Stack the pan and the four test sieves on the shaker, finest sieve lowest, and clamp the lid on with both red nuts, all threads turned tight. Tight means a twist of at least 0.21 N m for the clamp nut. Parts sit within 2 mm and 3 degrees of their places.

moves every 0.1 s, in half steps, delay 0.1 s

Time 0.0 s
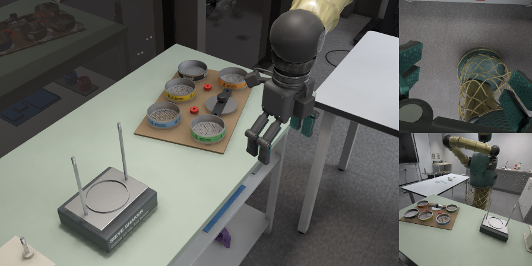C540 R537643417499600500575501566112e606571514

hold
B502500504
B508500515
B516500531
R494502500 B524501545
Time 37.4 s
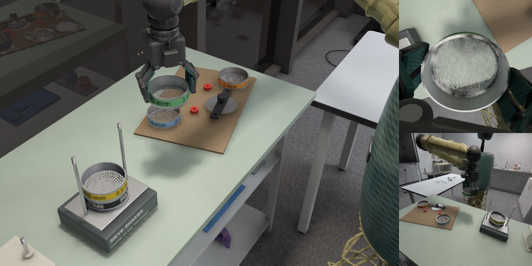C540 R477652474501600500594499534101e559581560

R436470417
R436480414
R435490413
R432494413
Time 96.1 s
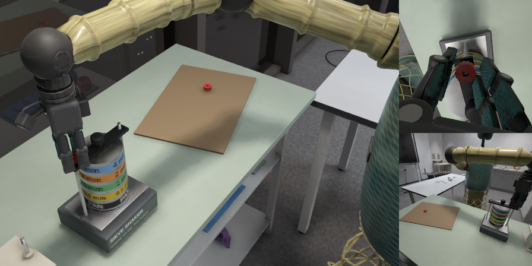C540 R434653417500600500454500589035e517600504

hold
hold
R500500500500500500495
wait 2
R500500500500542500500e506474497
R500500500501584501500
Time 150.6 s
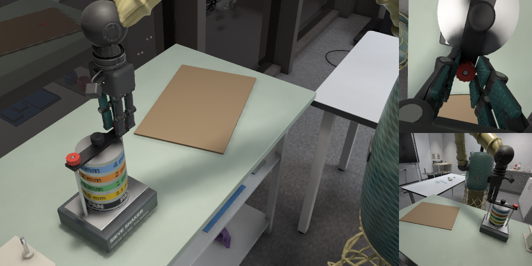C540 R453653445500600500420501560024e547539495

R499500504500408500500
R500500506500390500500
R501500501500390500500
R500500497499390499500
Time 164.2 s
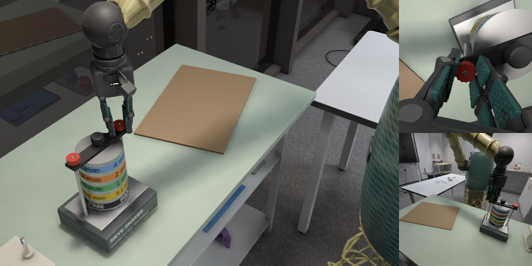C540 R453653445500600499405499469024e543551512

hold
hold
hold
R501500501500500500516
hold
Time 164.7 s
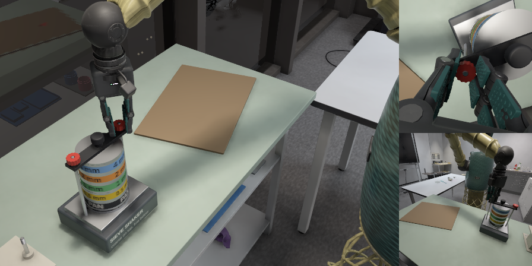C540 R453653445500600499405499469024e543551512

hold
hold
R499498499500498500500
R500484500501484499500
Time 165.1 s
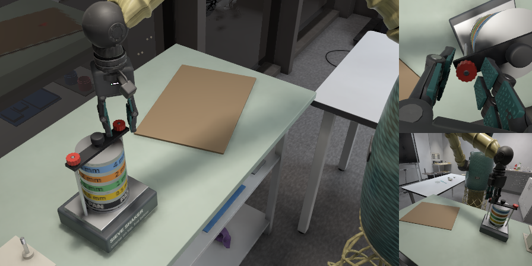C540 R453653445500600499405499469040e543551512

R500468503501462499500
R496454499500432500500
R493450490500408500500
R485464476499398499500
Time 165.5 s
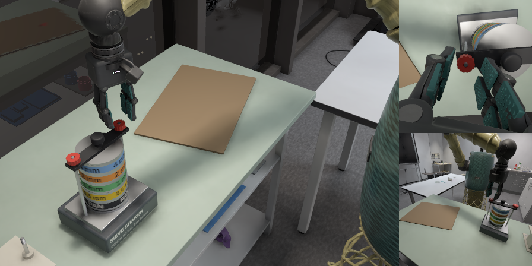C540 R453646445500600500423500436040e543553515

R475480460499396499500
R468492453500396500500
R468498450500396500500
R470500449500394500500
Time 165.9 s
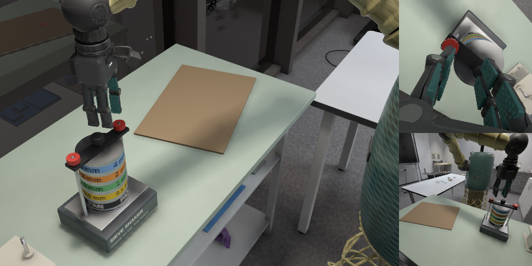C540 R447641437500600500491500400040e537562515

R470502451500396500500
R468502450499396499500
R470502451497396500500
R470506451499396501500
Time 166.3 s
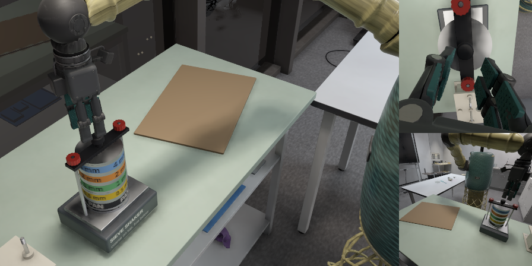C540 R440641426501600500564499423040e528573509

R472510454499396501500
R478520463500408500500
R485530479500424500500
R493524490499454501500
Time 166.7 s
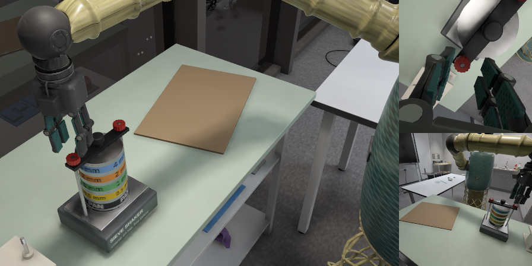C540 R435645418501600500599499485040e521582501

R500510497499482501500
hold
hold
hold
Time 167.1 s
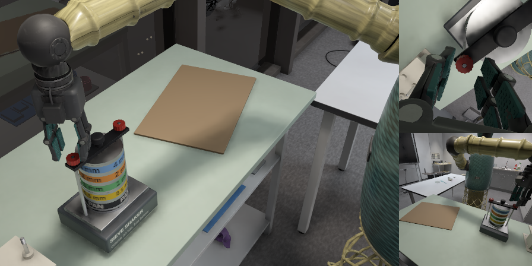C540 R434647417500600500600500500040e520586501

hold
hold
R500500500
R500502500
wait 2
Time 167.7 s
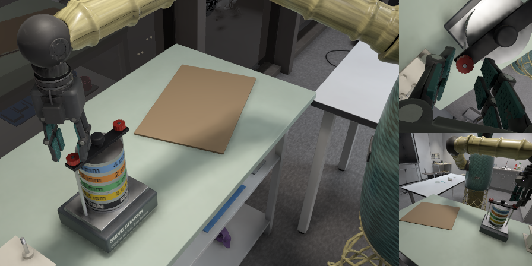C540 R434647417500600500600500500040e520586501

hold
R500512500
R500524500
R500528500
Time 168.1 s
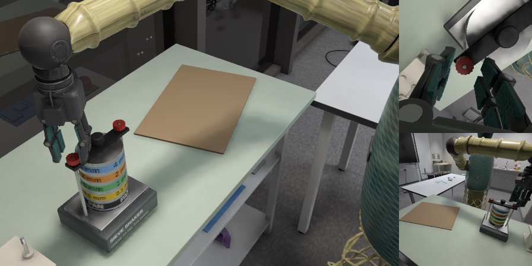C540 R434649417500600500600500500040e520586501

R500522500
R500512500
hold
hold
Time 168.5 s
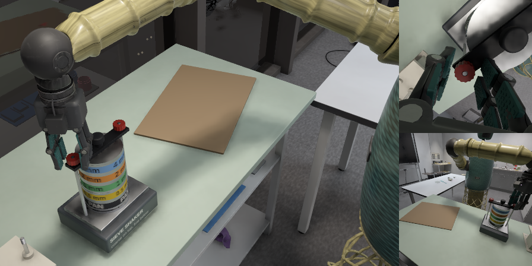C540 R434653417500600500600500500040e519589502

R501500499500500500474
hold
hold
hold
hold
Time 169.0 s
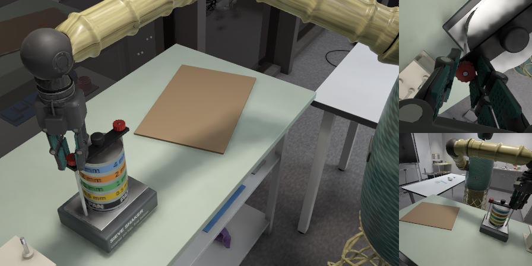C540 R434653417500600500600500500025e519589502

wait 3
R500500500500542500500e504482493
R500500500500586500500
R500500500503600500500
R500500500503602500500
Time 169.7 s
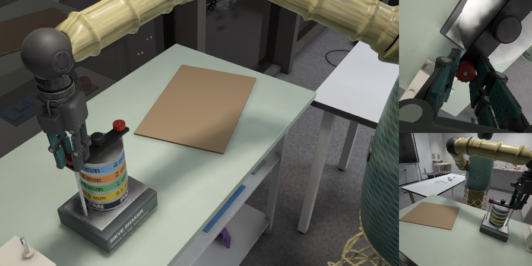C540 R434653417500600499595500469024e520586500

R501500501503602500500
R501500501501602501500
R501500501501600501500
R501500501503600500500
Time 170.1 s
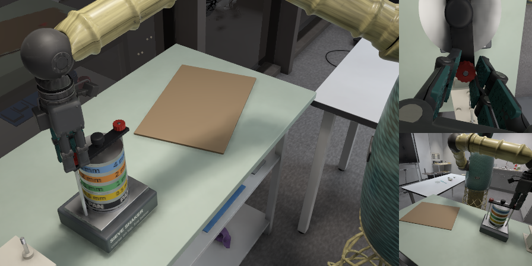C540 R434653417500600499547499412024e521580498

R500500500503602500500
R500500500503602500500
R500500503503602500500
R500500503503602500500
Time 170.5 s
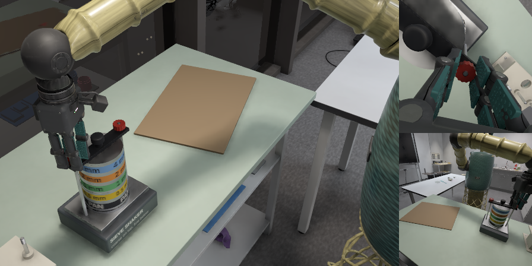C540 R434653417500600499474499403024e523574494

R500500503503602500500
R500500503503596500500
R500500503503560500500
R500500503503524500500
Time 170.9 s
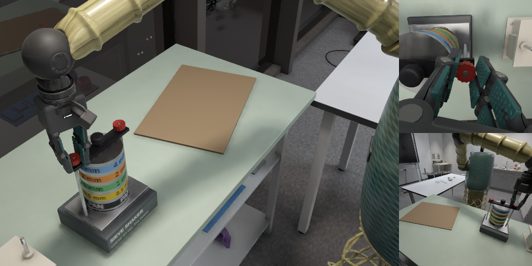C540 R434653417500600499416499446024e526567490

hold
hold
R500500500500500500500
hold
hold
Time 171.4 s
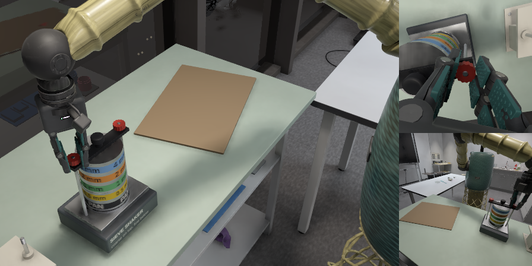C540 R434653417499600500411499454024e526566489

hold
R501500501500500500520
hold
hold
R500498500
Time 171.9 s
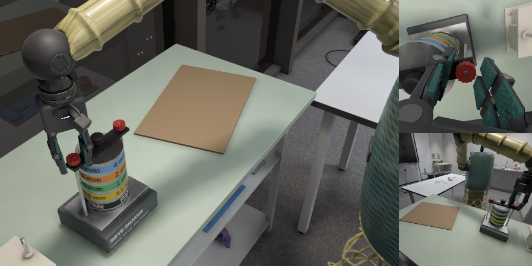C540 R434653417499600499411499454044e526566489

hold
R500486500
R499468501501502499536
R500442503
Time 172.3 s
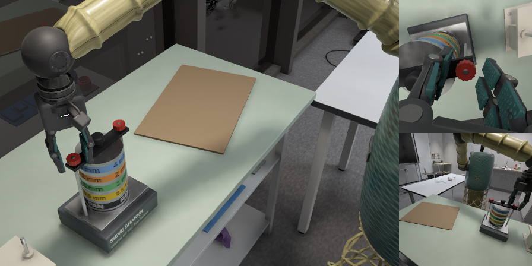C540 R434651417500600500411499454045e526566489

R501424499
R513416499
R528422498
R551442495
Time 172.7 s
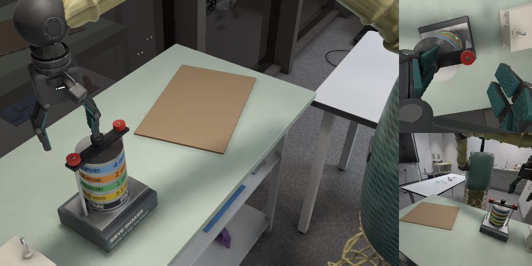C540 R436635417500600500411500455080e530560488

R572468491
R568484492
R550492494
R527498496
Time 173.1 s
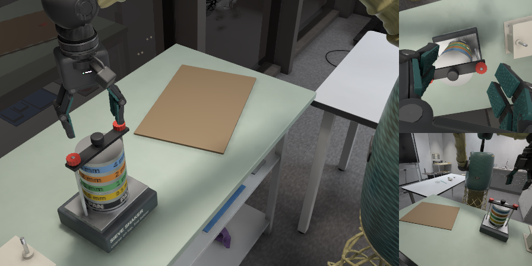C540 R449628416499600500411499455080e537550493

hold
hold
hold
hold
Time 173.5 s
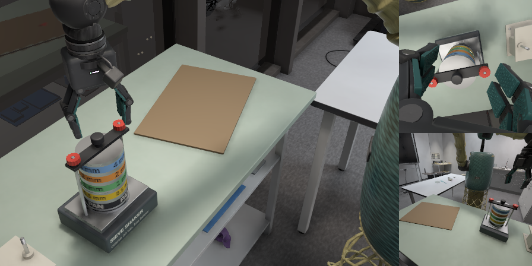C540 R451628415500600500411500455080e539549494

hold
hold
hold
hold
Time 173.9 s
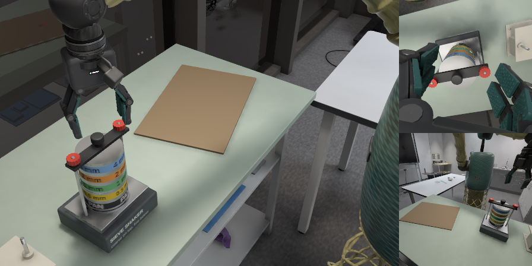C540 R451628415500600500411500455080e539549494

hold
hold
hold
hold
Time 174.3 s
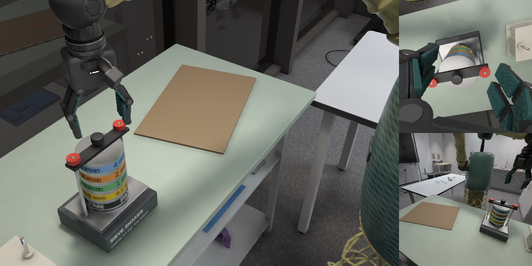C540 R451628415500600500411500455080e539549494

done
